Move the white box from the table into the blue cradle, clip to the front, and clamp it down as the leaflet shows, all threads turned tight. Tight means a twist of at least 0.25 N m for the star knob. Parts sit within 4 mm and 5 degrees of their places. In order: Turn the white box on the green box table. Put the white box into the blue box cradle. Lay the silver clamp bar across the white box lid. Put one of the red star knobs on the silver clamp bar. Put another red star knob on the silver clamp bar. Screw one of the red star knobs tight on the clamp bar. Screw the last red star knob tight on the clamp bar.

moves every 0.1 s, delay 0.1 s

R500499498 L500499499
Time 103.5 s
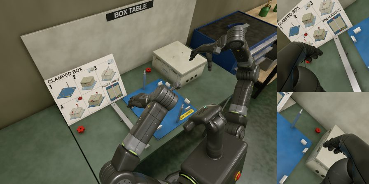C548 R584649435500600500431500572096t515488623i521606624m504606625r487607622l472604602e651660428 L508661366500600500569500428096t515512623i521394624m504394625r487393622l472396602e485650291

R501497498 L501497498
R502491497e501493499 L502491497e497498505
R502484496501500501500e502487498 L502484496501500501500e497494507
R502479496e503481497 L502479496e498489506
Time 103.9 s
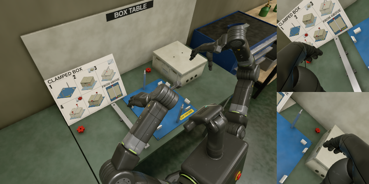C548 R585646434499600500431499573096t515488623i521606624m504606625r487607622l472604602e651657428 L509658366500600500569500428096t515512623i521394624m504394625r487393622l472396602e485648292

R502476497e500479498 L502477497e500486506
R501471498e496476498 L501472498e502482506
R500472498e496476498 L500472499500500500500e503481505
R500475499e499477498 L500475499e503481502
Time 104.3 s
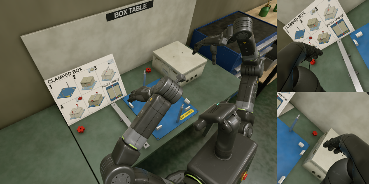C548 R586635433499600500431499572096t515488623i521606624m504606625r487607622l472604602e651647426 L509647365499600501569501428096t515512623i521394624m504394625r487393622l472396602e486641294

R500476499e500478497 L500477499e503481501
R500478499e500479498 L500479499e502482500
R500478499e501479498 L499479499e502482500
R499476499e500478497 L500476499e503481500
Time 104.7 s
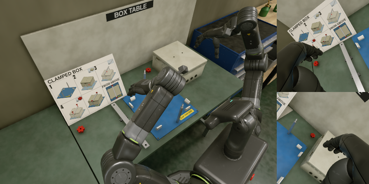C548 R586624434499600500431499573096t515488623i521606624m504606625r487607622l472604602e651638425 L509637365499600501569501428096t515512623i521394624m504394625r487393622l472396602e487633295

R499476499e500478497 L500477499e503481500
R500478499e500479498 L500479499e503482500
R500478499e501479498 L499478499e502482500
R499477499e500478497 L499476499e503481501
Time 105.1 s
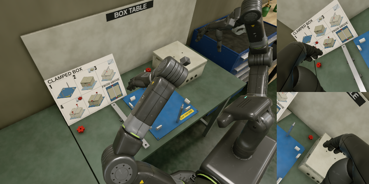C548 R585616434499600500431499572096t515488623i521606624m504606625r487607622l472604602e651629424 L509629366499600501569501428096t515512623i521394624m504394625r487393622l472396602e488625295

R499478499e499479498 L499478499e503482501
R499478499e498480498 L499479499e502483502
R499479500e499480498 L500479500e502484503
R499479500e499480498 L500479500e502484504
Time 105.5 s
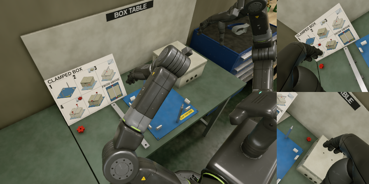C548 R585606434499600500431499572096t515488623i521606624m504606625r487607622l472604602e650620423 L509619366499600501569501428096t515512623i521394624m504394625r487393622l472396602e489618296

R499480500e499481499 L499481500e501485504
R499481499500500499500e500481499 L499482499500500499500e500486504
R499485499e502483500 L499485499e499486502
R499491499e502490500 L499491500e500490501
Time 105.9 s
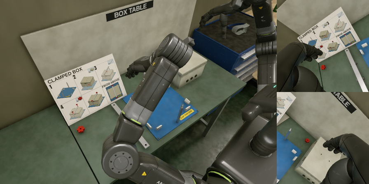C548 R585600434500600500431500572096t515488623i521606624m504606625r487607622l472604602e650612423 L509613366500600500569500428096t515512623i521394624m504394625r487393622l472396602e489612297

R499496500 L499496500500500500500
R500499500
hold
L500498498
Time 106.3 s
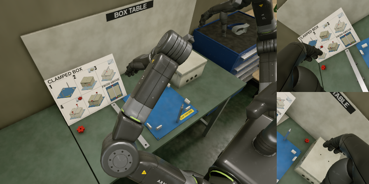C548 R584600435500600500431500572096t515488623i521606624m504606625r487607622l472604602e650612423 L508612367500600500569500428096t515512623i521394624m504394625r487393622l472396602e489611297

hold
hold
B502497497
B506489491
B511479482
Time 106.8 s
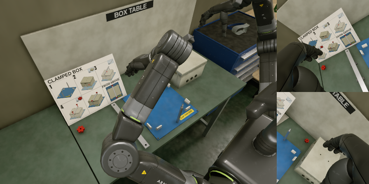C548 R585599435500600500432500573096t515488623i521606624m504606625r487607622l472604602e652611425 L509612367500600501568500427096t515512623i521394624m504394625r487393622l472396602e490611300

B516468474
B520459466
B523451460
B526446455
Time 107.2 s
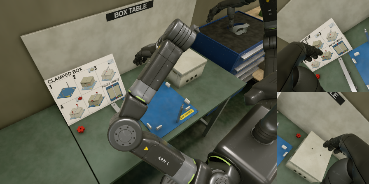C548 R602600452500600500438500579096t515488623i521606624m504606625r487607622l472604602e670612436 L520612391500600501562500422096t515512623i521394624m504394625r487393622l472396602e497611329

B528442452
B528441451
B527442451
B526444453
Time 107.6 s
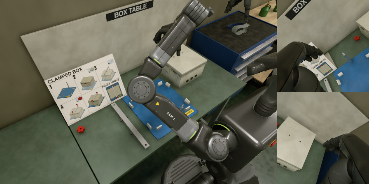C548 R633600477500600500450500587096t515488623i521606624m504606625r487607622l472604602e698611451 L543612428500600500550500413096t515512623i521394624m504394625r487393622l472396602e511611369

B524450458
L499498496500500500500 B521456463
R497497496500500500500 B517465470
B513475479
